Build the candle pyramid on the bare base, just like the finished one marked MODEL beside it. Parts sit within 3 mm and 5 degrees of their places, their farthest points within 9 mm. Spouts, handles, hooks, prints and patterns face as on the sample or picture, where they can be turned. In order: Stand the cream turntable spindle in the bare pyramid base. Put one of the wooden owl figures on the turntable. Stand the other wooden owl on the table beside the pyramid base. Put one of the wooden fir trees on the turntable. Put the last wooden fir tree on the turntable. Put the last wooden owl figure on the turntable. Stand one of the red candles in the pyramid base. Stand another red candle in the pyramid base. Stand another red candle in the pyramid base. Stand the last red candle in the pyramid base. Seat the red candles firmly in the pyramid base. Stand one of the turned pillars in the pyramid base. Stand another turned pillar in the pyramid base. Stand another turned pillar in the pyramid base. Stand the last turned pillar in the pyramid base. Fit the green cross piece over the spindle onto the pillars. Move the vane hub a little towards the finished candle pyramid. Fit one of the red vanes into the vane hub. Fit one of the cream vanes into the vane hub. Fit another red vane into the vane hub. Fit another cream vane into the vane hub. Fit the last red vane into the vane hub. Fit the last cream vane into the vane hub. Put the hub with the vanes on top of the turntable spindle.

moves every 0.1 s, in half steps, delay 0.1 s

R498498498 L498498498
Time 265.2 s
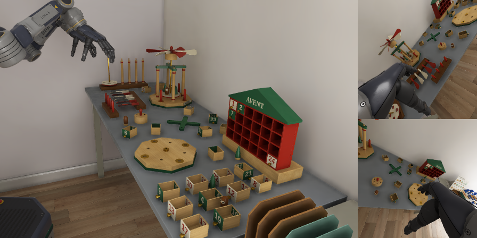C522 R418552541500600500600500504096t515488623i521606624m504606625r487607622l472604602e363535475 L366566650500600500400500496096t515512623i521394624m504394625r487393622l472396602e284567663

hold
Li501500500r500511501l500502501
Li502500500m501500500r500542494l502524507
Li502500500m502500500r502564467l506554496
Lr503551448l507561468
Lr502524456l504538454
Lr501504479l502512463
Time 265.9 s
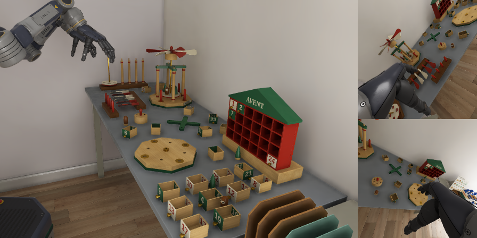C522 R418552541500600500600500504096t515488623i521606624m504606625r487607622l472604602e363535475 L366566650500600500400500496096t515512623i523394624m506394625r489457591l477450598e284566663

Ll500500483
Lr500499495l501500494
R496494498 L498494498
R496482498e500484500 L498482498r500500498e502484500
R498466498e500468500 L496466498r500500499e500466500
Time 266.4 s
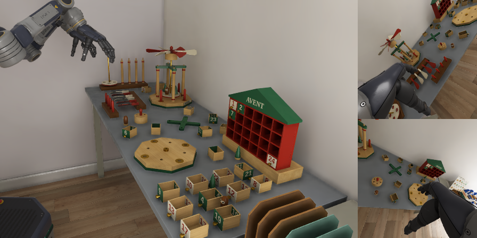C522 R418551541500600500600500504096t515488623i521606624m504606625r487607622l472604602e363535475 L366566650500600500400500496096t515512623i523394624m506394625r490460567l479461560e284566663

R498454496e500458502 L496452498e502456500
R496450496e500456504 L496448498e506454500
R496452498e500456504 L498450496e506454500
R498456500e500460504 L498456498e504458500
R498460498e502464502 L498462498e502462500
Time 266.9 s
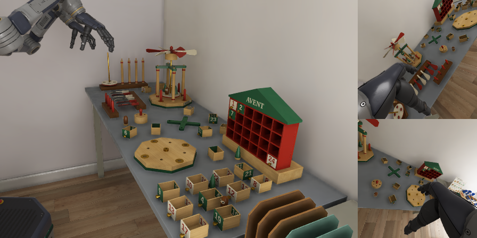C522 R417540541500600500600500504096t515488623i521606624m504606625r487607622l472604602e363524475 L366554650500600500400500496096t515512623i523394624m506394625r490460566l479461559e285555663

R498458498e500460502 L498458498e502460500
R498460498e500462500 L498460498e502460500
R498466498e502464498 L498464498e500464500
R496476498e502472496 L498476498e498474498
hold
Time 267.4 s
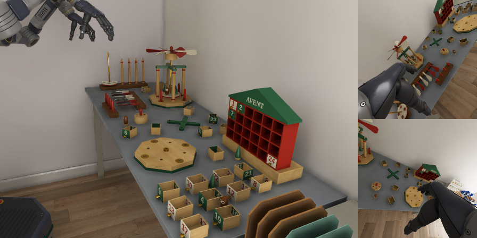C522 R418529542500600500600500504096t515488623i521606624m504606625r487607622l472604602e363513475 L366543650500600500400500496096t515512623i523394624m506394625r490460566l479461559e285544663

hold
hold
hold
hold
B501500501
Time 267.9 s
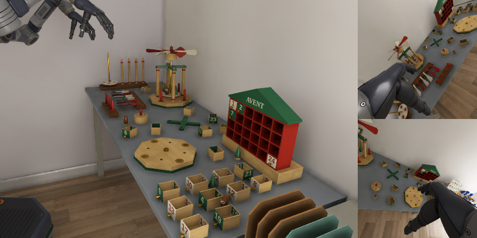C522 R418528542500600500600500504096t515488623i521606624m504606625r487607622l472604602e363511475 L366542650500600500400500496096t515512623i523394624m506394625r490460566l479461559e284543663

R498498496 B505499508
B512498520
B521497534
B528496545
L504500498 B534495554
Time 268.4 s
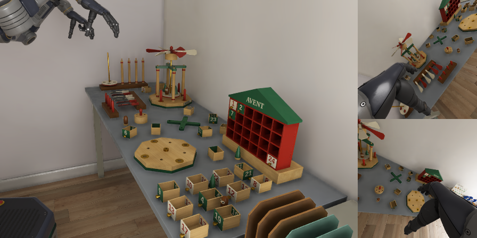C522 R423527552500600500599500512096t515488623i521606624m504606625r487607622l472604602e372511480 L363542656500600500401500489096t515512623i523394624m506394625r490460566l479461559e282543663

B539495562
B543495569
B546495573
B547495575
B546495575
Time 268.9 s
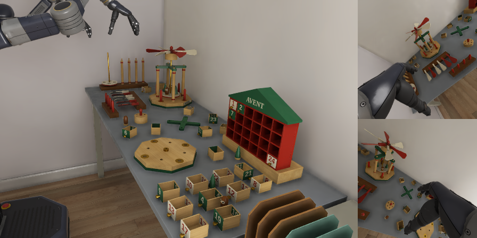C522 R437528590500600500593500536096t515488623i521606624m504606625r487607622l472604602e404511506 L353542676500600500407500464096t515512623i523394624m506394625r490460566l479461559e273543662

B545495572
B542495567
B538495561
B532496552
B526496542
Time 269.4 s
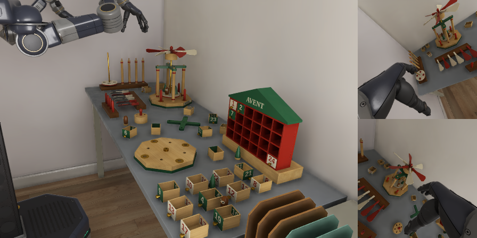C522 R441528631500600500581500559096t515488623i521606624m504606625r487607622l472604602e431511542 L338542693500600500419500441096t515512623i523394624m506394625r490460566l479461559e263543658

B518497530
B511498518
hold
hold
hold
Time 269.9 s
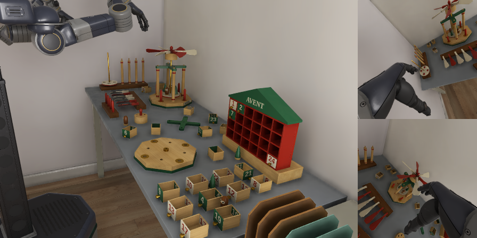C522 R440528643500600500576500565096t515488623i521606624m504606625r487607622l472604602e439511558 L332542697500600500424500435096t515512623i523394624m506394625r490460566l479461559e260543656

hold
hold
hold
hold
hold
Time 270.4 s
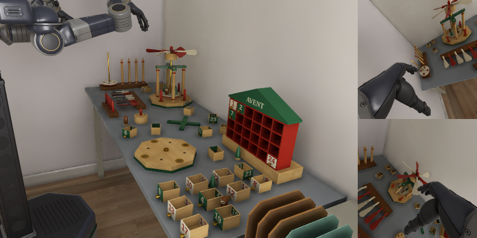C522 R440528643500600500576500565096t515488623i521606624m504606625r487607622l472604602e439511557 L332542697500600500424500435096t515512623i523394624m506394625r490460566l479461559e260543656

L506512506500494498500t500498501i501503501m500502500
L515528519498488498500t500490501i501513501m500510500
L520538528496484498500t500489501i500515501m500512500
L524542532496482496500t500487501i500512500m500512500
L525548534496478496500t500488500i500510500m500512500
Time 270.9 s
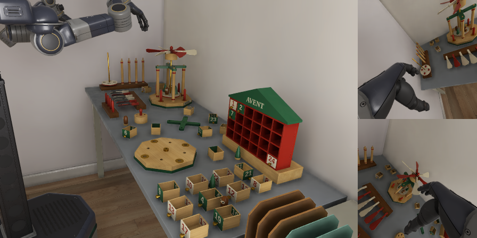C522 R440528643500600500576500565096t515488623i521606624m504606625r487607622l472604602e439511557 L336549702502600498431499428081t515502624i524408626m506404625r490460566l479461559e262545657

L525550536496476496500t500488500i500511500m500512500
L525552538498476494500t500488500i500511500m500512500e519522508
L527552540498478494500t500488500i500511500m500512500e516522505
L525552540498478494500t500490500i500512500m500512500
L527554538496476494500t500491500i500506500m500512500
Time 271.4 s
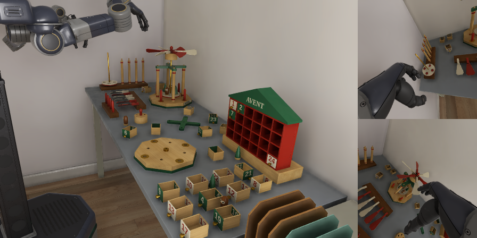C522 R440528643500600500576500565096t515488623i521606624m504606625r487607622l472604602e439511557 L343564713508600495448500415046t515484625i524424626m506423625r490460566l479461559e267552659

L527554538498476494500t500491500i500506500m500505500
L527552538498476494500t500497500m500504500
L525552538498476494500t500496500
L525552538498476494500t500493498i499505499m500505499r500500499e529518508
L527552538500476494500t500498500i500501500m501501500e529516508
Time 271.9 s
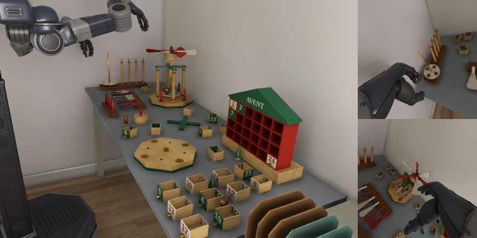C522 R440528643500600500576500565096t515488623i521606624m504606625r487607622l472604602e439511557 L351579725515599494468499405028t515475625i524432626m506432625r490460566l479461559e274559661

L527552538500478494500e533518509
L527552538501478492500e538522507
L527552538501476492500i500499500e540520507
L527552538500476494500e541514509
L525552538500476494500e543512509
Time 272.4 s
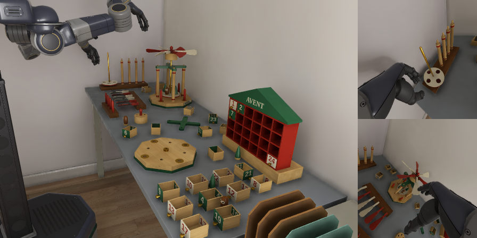C522 R440528643500600500576500565096t515488623i521606624m504606625r487607622l472604602e439511557 L359594736522598497490500400026t515474625i524433626m507433625r490460566l479461559e283564663

L525552536500476494500
L525550534502478494500
L524544532502480494500
L520538528502482494500
L516528521502486496500
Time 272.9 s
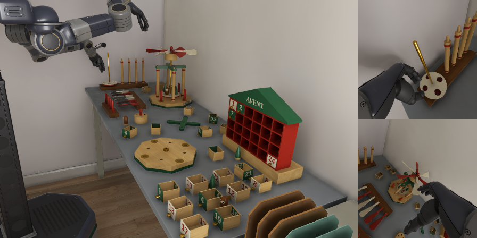C522 R440528643500600500576500565096t515488623i521606624m504606625r487607622l472604602e439511557 L366608747527596502511499401026t515474625i524433626m507433625r490460566l479461559e295567665

L511522515502490496500
L506510506502494498500
hold
hold
hold
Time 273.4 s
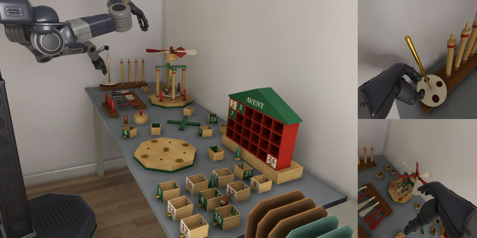C522 R440528643500600500576500565096t515488623i521606624m504606625r487607622l472604602e439511557 L368612750529596505517500401026t515474625i524433626m507433625r490460566l479461559e301568665

hold
hold
L500496496
L498496494
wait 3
L518508503t500497500i500501500m500501500
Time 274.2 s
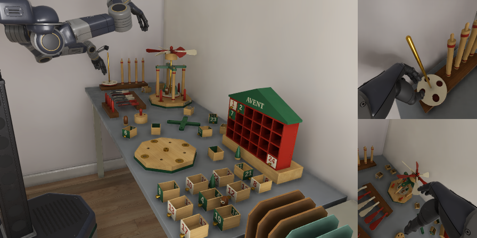C522 R440528643500600500576500565096t515488623i521606624m504606625r487607622l472604602e439511557 L368612750529596505517500401026t515474625i524433626m507433625r490460566l479461559e300568665

L531520510t500493498i500503499m499503499r500500499l500499499
L535522509t500498500i500501500m500501500r500500501l500499500
L530518506t500495499i500503499m500503499r500500499l500500499
L516508501t500496499r500500497l500500497
Lt500501500i500499500m499500500r500499500l500500501
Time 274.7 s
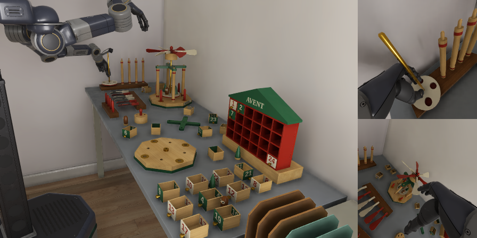C522 R440528643500600500576500565096t515488623i521606624m504606625r487607622l472604602e439511557 L375617752529596505517500401020t515470624i524435625m507435625r490460566l479461559e308567666

Lt500498500i500501500m500501500r500499500l500500501
Lt500501501i500501501m500502501r500500502l500500502
Lt500498501i500503501m500504501
Lt500498501i500504501m500504501
Lt500496500i500506500m500505500
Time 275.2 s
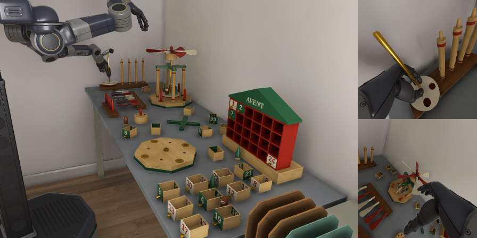C522 R440528643500600500576500565096t515488623i521606624m504606625r487607622l472604602e439511557 L375618752529596505517500401015t515468624i524437626m506438625r490460566l478461559e309567666

Lt500495500i500507500m500506500
Lt500495500i500507500m500506500
Lt500496500i500507500m500506500
Lt500495499i500506499m500505499
Lt500497499i499503499m500502499
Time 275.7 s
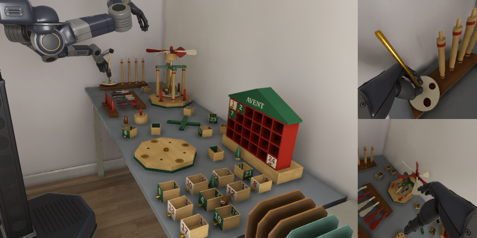C522 R440528643500600500576500565096t515488623i521606624m504606625r487607622l472604602e439511557 L375618752529596505517500401002t515462625i524446626m506445626r490460566l478461559e309567666

Lt500492497i499502498m500503497r500500498l501500498
Lt500493498i499501499m500503498r500500497
Lt500495498i500501499m500503498l501500497
Lt500496499r500500497
Ll500499498
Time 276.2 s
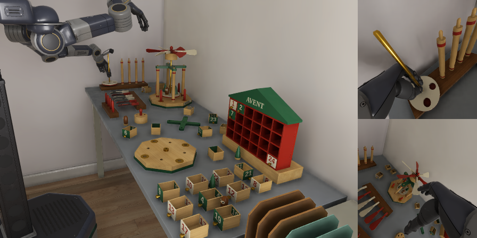C522 R440528643500600500576500565096t515488623i521606624m504606625r487607622l472604602e439511557 L375618752529596505517500401000t515461624i524447625m507445626r490460563l479461557e309567666

Lr500499498
hold
hold
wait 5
L500478498e501486508
L500460498
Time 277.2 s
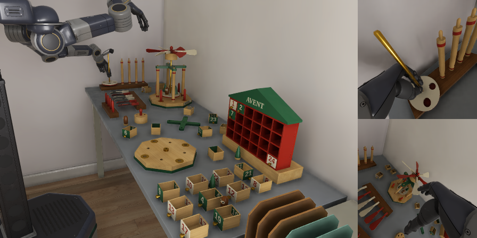C522 R440528643500600500576500565096t515488623i521606624m504606625r487607622l472604602e439511557 L375618752529596505517500401000t515461624i524447625m507445626r490459561l479460555e309567666

L500456496
L498462496498500500500
L498476498t501494498m499505498r500499499l500500499
Lt501493498
Li499502500r499499498l500500499
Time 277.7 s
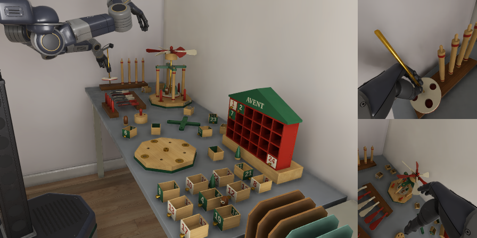C522 R440528643500600500576500565096t515488623i521606624m504606625r487607622l472604602e439511557 L375609753529596505517500401000t515461624i524447625m507446625r490459561l479460555e308564668

Ll500499499
L501492492i499503499
L504476478502502500500r500500499
L509458461502508500500
L517450435502514500500
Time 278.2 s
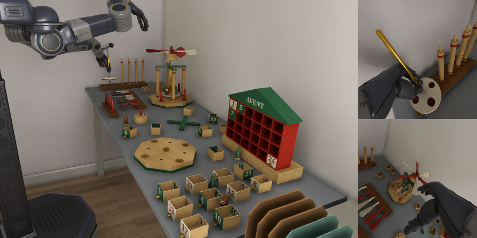C522 R440528643500600500576500565096t515488623i521606624m504606625r487607622l472604602e439511557 L376607751529596505517500401000t516460624i524447626m506446625r490458559l478459553e307564668

L525452416502516500500e470504496
L529468404502520500500e473510492
L532484398502522500500e479520486
L532496394502522500500e485526485
L532498394502522500500e489524485
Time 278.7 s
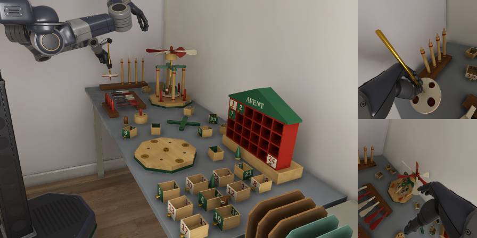C522 R440528643500600500576500565096t515488623i521606624m504606625r487607622l472604602e439511557 L383598729529596502500502400000t516460624i524447625m506446625r490458558l478459553e298567665

L532500394502522500500e493522485
L530498396504522500500e497518488
L530498394502522500500e503516490
L532498396502522500500t499494497l501500499e509514493
L532498398502522500500e513514493
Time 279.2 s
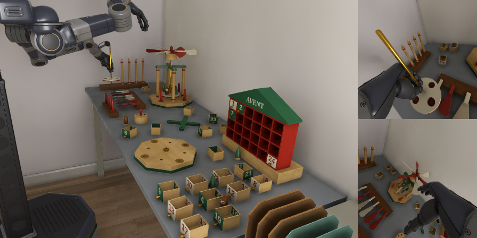C522 R440528643500600500576500565096t515488623i521606624m504606625r487607622l472604602e439511557 L391598700530596499480506402000t516460624i524447625m506446625r490458558l478459553e296574661

L529498404502520500500e516512495
L522498423502516500500e514508497
L514498447502510500500e512504499
L508498473500506500500
L503498490
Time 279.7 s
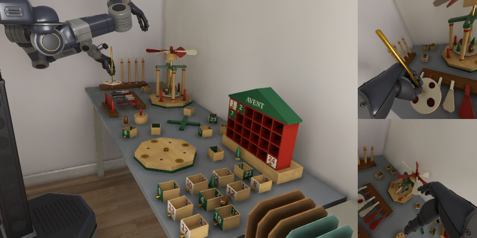C522 R440528643500600500576500565096t515488623i521606624m504606625r487607622l472604602e439511557 L398598678529596497465508407000t515461624i524447625m506446625r490458558l479459552e299576660

hold
L498498498
hold
hold
B500498499
B501491496
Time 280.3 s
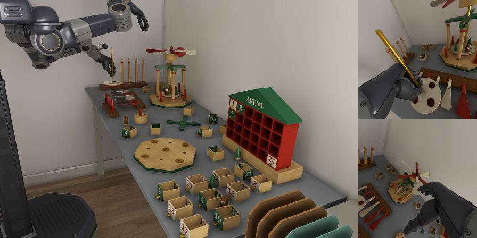C522 R440528643500600500576500565096t515488623i521606624m504606625r487607622l472604602e439511557 L399598677529596496464507407000t515461624i524447625m506446625r490458558l479459552e299577660

B502480492
B503470488
B504461485
B504453481
B505446478
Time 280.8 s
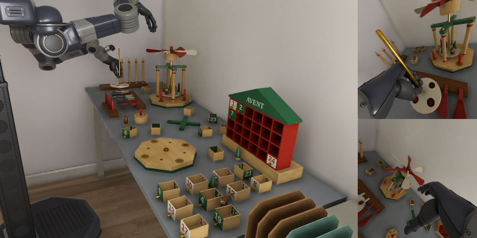C522 R455528628500600500579500562096t515488623i521606624m504606625r487607622l472604602e448511544 L415598664529596495460507409000t515461624i524447625m506446625r490458558l479459552e312576652

B505440476
B506436475
B506435474
B505434474
B505435474
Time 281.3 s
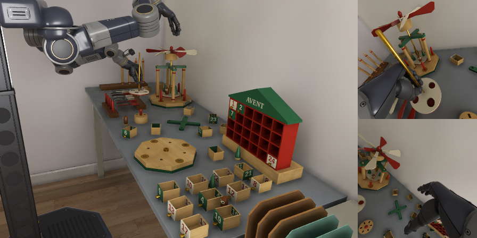C522 R486528591500600500584500554096t515488623i521606624m504606625r487607622l472604602e471511510 L450598630528596492451507413000t515461624i524447625m506446625r490458558l479459552e345577629

B505437475
B505441476
B505447478
B505454481
B504462485
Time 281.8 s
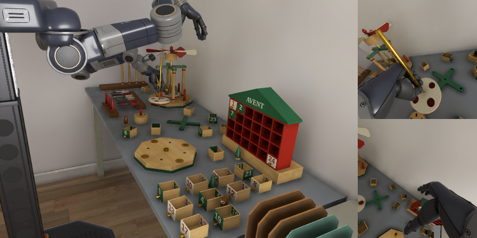C522 R513528552500600500589500546096t515488623i521606624m504606625r487607622l472604602e490511472 L480598595527596490444508418000t515461624i524447625m506446625r490458558l479459552e376577603

B503471489
B502481492
B500491496
hold
hold
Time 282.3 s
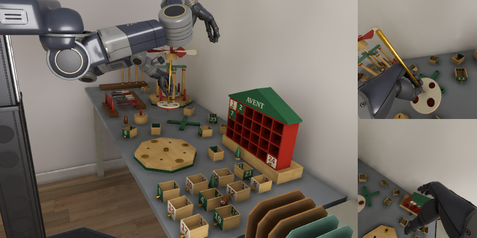C522 R521528538500600500590500543096t515488623i521606624m504606625r487607622l472604602e497511456 L490598582527596489441508420000t515461624i524447625m506446625r490458558l479459552e388577591

hold
hold
hold
Lt499495499m500504498
hold
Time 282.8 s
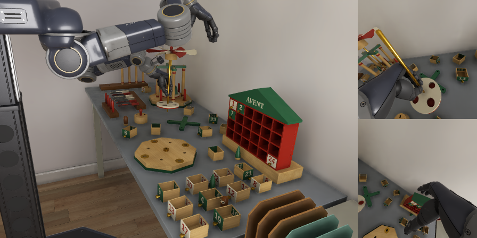C522 R520528539500600500590500543096t515488623i521606624m504606625r487607622l472604602e497511456 L489598582527596489441507420000t515461624i524447625m506446625r490458558l479459552e388577591

hold
hold
L500498472500506500500
L500498442502512500500
L500498416502516500500e523506494
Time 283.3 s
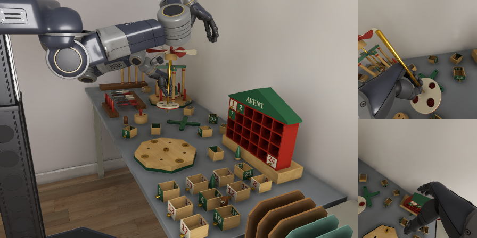C522 R520528539500600500590500543096t515488623i521606624m504606625r487607622l472604602e497511456 L489598579527596488439507421000t515461624i524447625m506446625r490458558l479459552e389577591

L502498400502520498500e529504492
L502498396502522498500e535504491
L502498394502522498500e541504487
L500498394502522500500e547504486
L500498394500522500500e552502482
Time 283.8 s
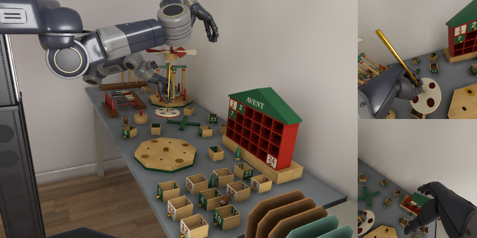C522 R520528539500600500590500543096t515488623i521606624m504606625r487607622l472604602e497511456 L490598554526596486426510433000t515461624i524447625m506446625r490458558l479459552e397578588

L502498394500522498500e554502480
L502500396502522498500e556500474
L502506396502522498500e554502470
L502516398500522498500e549504466
L501528404500520498500e539510465
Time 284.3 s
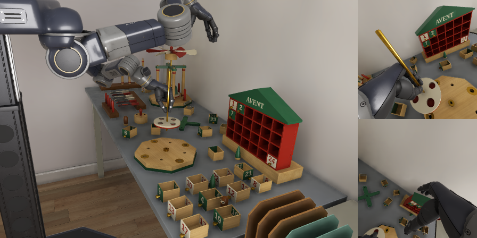C522 R520528539500600500590500543096t515488623i521606624m504606625r487607622l472604602e497511456 L491599523523596482413512452000t515461624i524447625m506446625r490458558l479459552e412579582

L501536414500518498500e531512466
L499536436500514500500
L497528458500510500500
L498514480
hold
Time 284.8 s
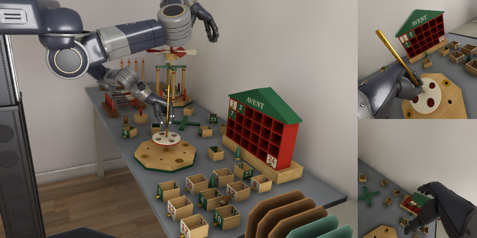C522 R520528539500600500590500543096t515488623i521606624m504606625r487607622l472604602e497511456 L491608505520596479407512464000t515461624i524447625m506446625r490458558l479459552e419582574

hold
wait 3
L498498502
hold
hold
hold
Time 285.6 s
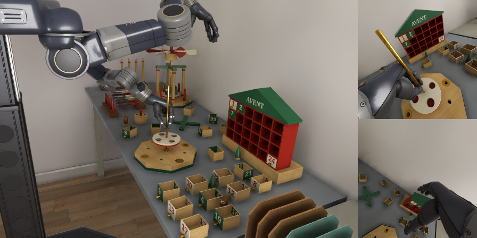C522 R520528539500600500590500543096t515488623i521606624m504606625r487607622l472604602e497511456 L491608505521596479407512464000t515461624i524447625m506446625r490458558l479459552e419582573

L498500498
L498502496t500494498m500505497
L498504496
L498506498
L498508500
L498508500
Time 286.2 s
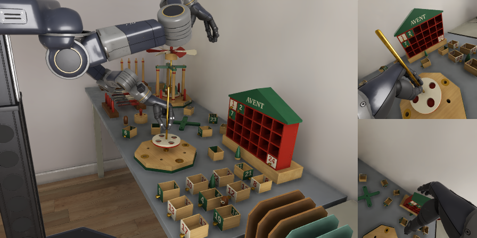C522 R520528539500600500590500543096t515488623i521606624m504606625r487607622l472604602e497511456 L491610504520596479407512464000t515461624i524447625m506446625r490458558l479459552e419583573

L498506500
hold
hold
L498498500
L498492500
L498490498
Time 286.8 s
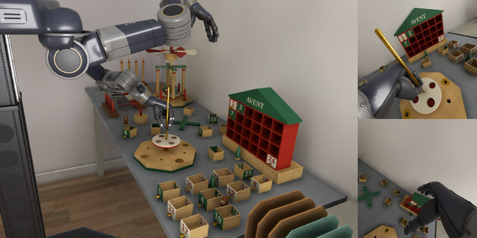C522 R520528539500600500590500543096t515488623i521606624m504606625r487607622l472604602e497511456 L491610505521596479407512464000t515461624i524447625m506446625r490458558l479459552e418583573

hold
hold
L498498500
hold
L498500500502502498500
L498500500502502496500
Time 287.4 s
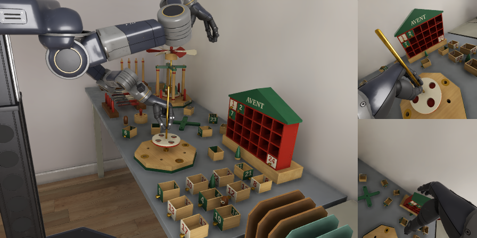C522 R520528539500600500590500543096t515488623i521606624m504606625r487607622l472604602e497511456 L491609504521596479407512464000t515461624i524447625m506446625r490458558l479459552e419583573

L498500500
L496502500
L498504500e500496504
L498508500
hold
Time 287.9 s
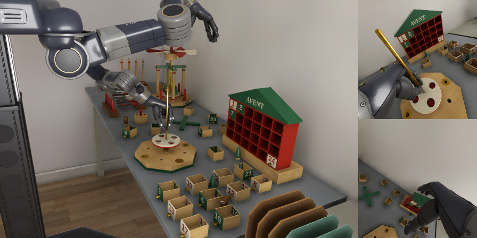C522 R520528539500600500590500543096t515488623i521606624m504606625r487607622l472604602e497511456 L491610505522595480407514465000t515461624i524447625m506446625r490458558l479459552e418583574

hold
hold
L498510500
L498522498
L498524498
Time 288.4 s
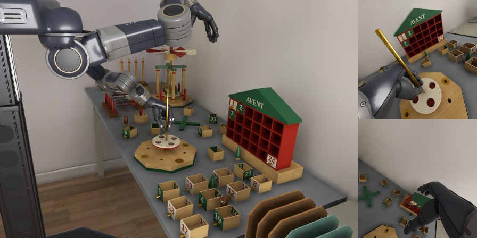C522 R520528539500600500590500543096t515488623i521606624m504606625r487607622l472604602e497511456 L491612505522595480407514465000t515461624i524447625m506446625r490458558l479459552e417583574

L498522500t501493498m500501500
L500512500m500497502
L500506500t501496499i499503499m500497502
Lt500499500i500501500m500499501
Lt500502500i500499500m500500499
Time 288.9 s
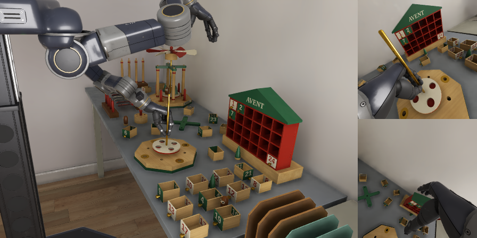C522 R520528539500600500590500543096t515488623i521606624m504606625r487607622l472604602e497511456 L491616505522595480407514465000t515459623i524445626m506451623r490458558l479459552e415585573

Lt500503500i500498500m500498500
Lt500504500i499497500m500496500
Lt500505500i500496500m500495501
Lt500505500i500495499m501492501r500500502l500502502
Lm501492502r500500504l501502503
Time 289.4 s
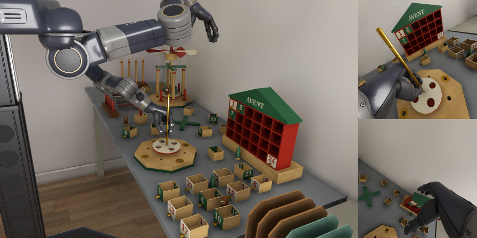C522 R520528539500600500590500543096t515488623i521606624m504606625r487607622l472604602e497511456 L491617505522595480407514465004t515463624i524442626m506448623r490458558l479459552e415585573

Lm500494502l501503503
Lr500500503l500500504
Lt500501501m500498501r500500502
Lr500500502l500499503
Lr500500502
